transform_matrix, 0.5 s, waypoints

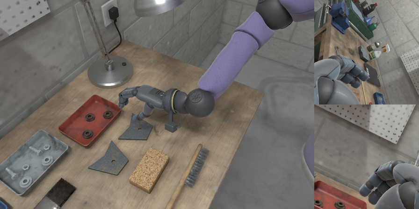R 483 -450 100, 58 -19 -79, 52 -67 54, 36, tips 17 15 106, 26 66 106, 7 66 106. L 411 100 265, 53 -84 5, -81 -49 33, 83, tips 17 11 104, 26 -92 107, 7 -92 107. Camera 502 12 644, -13 -65 -75, -98 22 -2
right matrix: 0.633 0.517 0.577 0.483 0.721 -0.665 -0.195 -0.450 0.283 0.539 -0.793 0.100; gripper: 0.036; thumb: 0.017 0.015 0.106; index: 0.026 0.066 0.106; middle: 0.007 0.066 0.106
left matrix: 0.257 -0.806 0.533 0.411 0.220 -0.488 -0.845 0.100 0.941 0.334 0.052 0.265; gripper: 0.083; thumb: 0.017 0.011 0.104; index: 0.026 -0.092 0.107; middle: 0.007 -0.092 0.107

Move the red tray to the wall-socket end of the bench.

right matrix: 0.722 0.579 0.380 0.549 0.692 -0.612 -0.383 -0.443 0.011 0.539 -0.842 0.073; thumb: 0.017 0.014 0.106; index: 0.026 0.066 0.107; middle: 0.007 0.066 0.107
left matrix: 0.255 -0.807 0.532 0.410 0.222 -0.487 -0.845 0.100 0.941 0.334 0.054 0.265
